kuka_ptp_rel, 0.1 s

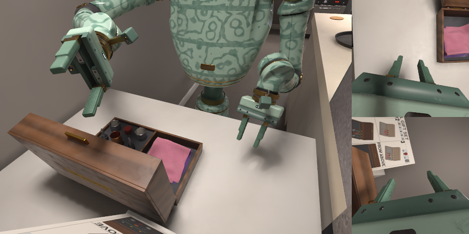R joints 76 33 -75 90 19 -38 -8, 683 -85 413, 90 41 -13, 16 -4 99, 85. L joints 7 12 -10 123 57 -122 45, 417 206 137, 41 -12 -90, -27 -96 0, 40. Torso joints 459. Base. Camera 876 184 584, -70 -32 -64, -38 92 -5

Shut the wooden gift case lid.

R: PTP_REL {A1 0.12, A2 -0.47, A3 0.43, A4 -0.71, A5 7.56, A6 -6.31, A7 -8.88}
L: PTP_REL {A1 -0.01, A2 0.01, A3 -0.03, A4 -0.09, A5 -0.08, A6 0.13, A7 -0.07}
